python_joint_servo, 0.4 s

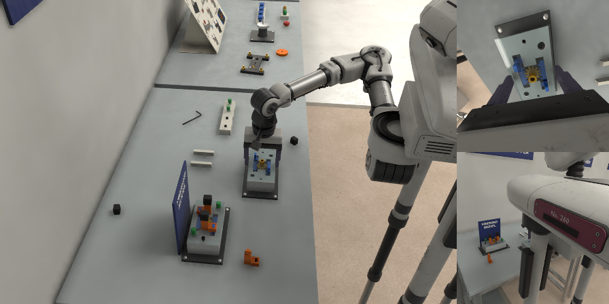R joints 89 102 -90 130 -80 83 -55, 573 -146 66, -1 -1 -100, 99 10 -1, 84. Torso joints 623. Base. Camera 474 860 952, 15 -75 -64, -98 -20 0
arm.servo_j([1.550, 1.788, -1.563, 2.276, -1.404, 1.452, -0.956])
arm.gripper.move(0.084)
torso.move(0.623)
base.move(0.000, 0.000, 0.000)

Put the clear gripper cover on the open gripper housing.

arm.servo_j([1.556, 1.787, -1.566, 2.283, -1.409, 1.449, -0.955])
arm.gripper.move(0.074)
